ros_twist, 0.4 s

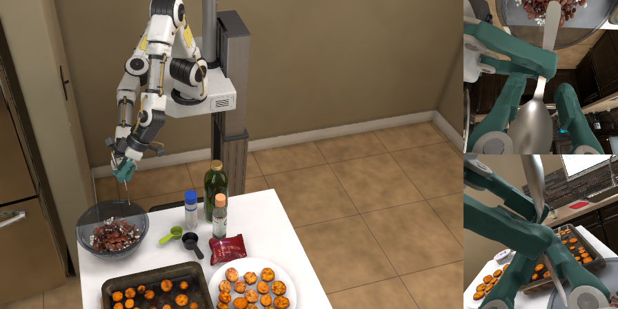R 336 493 245, 9 97 23, 99 -6 -14, 1. L 339 490 273, 55 15 -82, 9 97 23, 30. Camera 370 1631 1346, -23 -70 -67, -96 28 3

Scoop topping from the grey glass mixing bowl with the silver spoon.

right_twist: {linear: {x: 0.000, y: 0.000, z: 0.000}, angular: {x: 0.00, y: 0.00, z: 0.00}}
right_gripper: {position: 0.000}
left_twist: {linear: {x: -0.020, y: -0.006, z: 0.030}, angular: {x: 0.00, y: 0.00, z: 0.00}}
left_gripper: {position: 0.030}
